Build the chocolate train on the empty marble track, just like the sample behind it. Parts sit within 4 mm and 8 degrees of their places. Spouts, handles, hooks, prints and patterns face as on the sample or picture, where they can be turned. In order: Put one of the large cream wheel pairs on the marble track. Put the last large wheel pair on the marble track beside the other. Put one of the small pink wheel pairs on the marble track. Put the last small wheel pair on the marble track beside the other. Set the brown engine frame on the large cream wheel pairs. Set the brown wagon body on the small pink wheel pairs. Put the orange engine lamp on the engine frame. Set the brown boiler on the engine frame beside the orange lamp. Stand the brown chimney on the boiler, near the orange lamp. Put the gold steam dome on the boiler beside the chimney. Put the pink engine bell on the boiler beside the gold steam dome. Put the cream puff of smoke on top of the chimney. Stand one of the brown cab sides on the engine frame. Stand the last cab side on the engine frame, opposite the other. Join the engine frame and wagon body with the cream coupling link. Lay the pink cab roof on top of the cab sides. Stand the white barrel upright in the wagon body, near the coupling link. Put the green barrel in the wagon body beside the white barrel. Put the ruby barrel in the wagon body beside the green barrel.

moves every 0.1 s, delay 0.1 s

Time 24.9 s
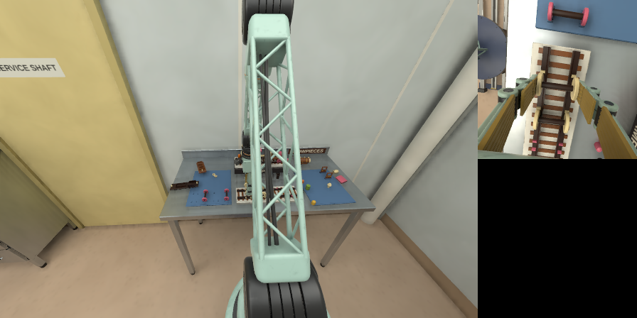C535 R515678429500600500494500600074e517483385

hold
R500501500
R500504500500501500500
R500508500
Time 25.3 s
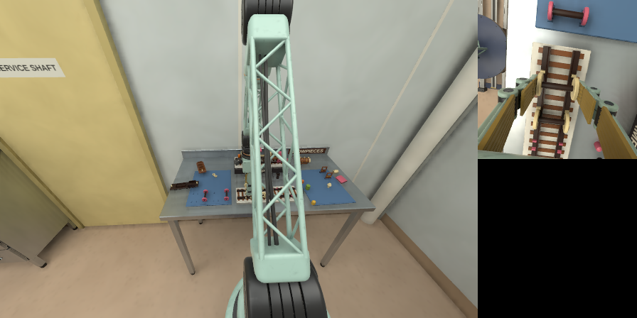C535 R515678429500600500494500600074e517484385

R500509500
R500508500
R500507500
R500505500
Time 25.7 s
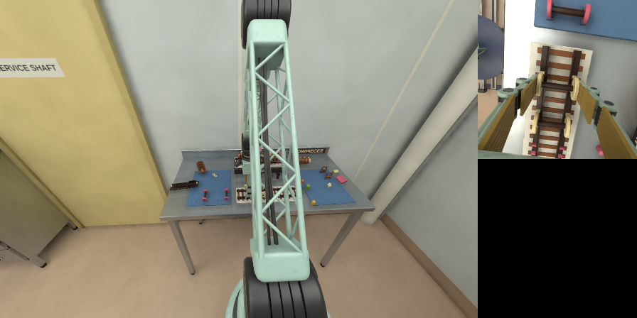C535 R515681429500600500495500600074e517486388

R500502500
hold
hold
R500500500500500500518
hold
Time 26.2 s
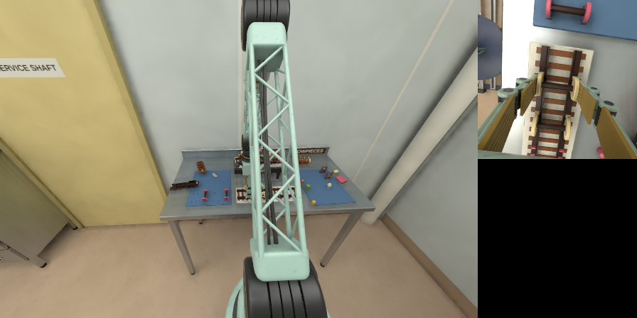C535 R515683429500600500495500600074e517487389

hold
hold
hold
hold
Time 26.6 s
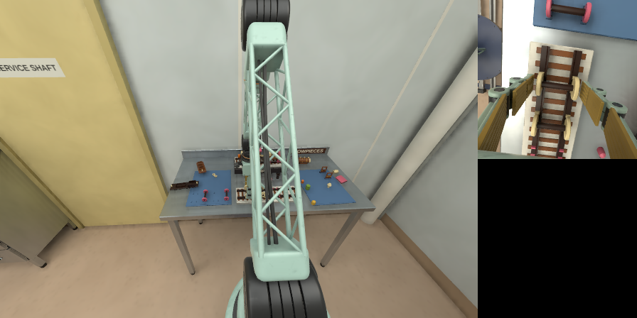C535 R515683429500600500495500600092e517487389

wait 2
R499494500
R497486500
R488479499
R476477499
